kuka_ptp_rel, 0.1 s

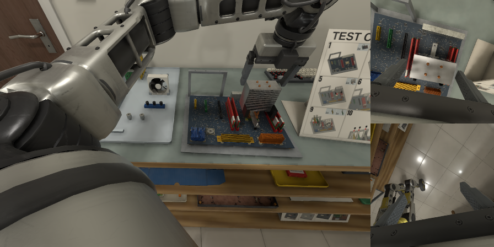R joints 150 -11 116 95 31 82 115, 334 -439 272, 0 0 -100, 0 -100 0, 110. L joints 103 34 -89 86 -95 100 94, 527 191 155, 19 18 -96, 69 -73 0, 102. Torso joints 357. Base. Head 46 45. Camera 96 59 373, 49 52 -70, 72 -69 0

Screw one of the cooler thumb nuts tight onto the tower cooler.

R: PTP_REL {A1 0.00, A2 0.04, A3 -0.01, A4 -0.05, A5 -0.01, A6 0.03, A7 0.00}
L: PTP_REL {A1 1.50, A2 2.73, A3 -0.59, A4 3.14, A5 1.33, A6 0.35, A7 0.42}
